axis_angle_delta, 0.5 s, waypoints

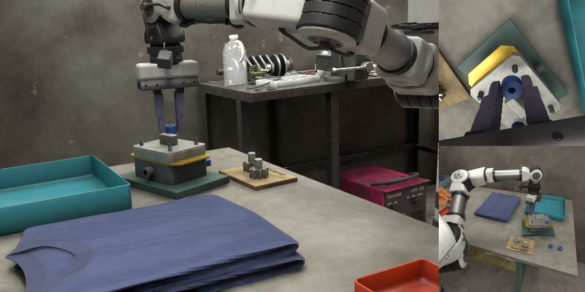R 731 -28 133, 1 -1 -100, 97 23 1, 24. Base. Camera 696 1056 328, -5 -97 -22, -100 6 -6

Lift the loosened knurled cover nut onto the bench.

position: -4.2 -7.6 1.4; rotation: 0.01 0.00 -1.00 52.1; gripper: 0.0
base: 0.0 0.0 0.0
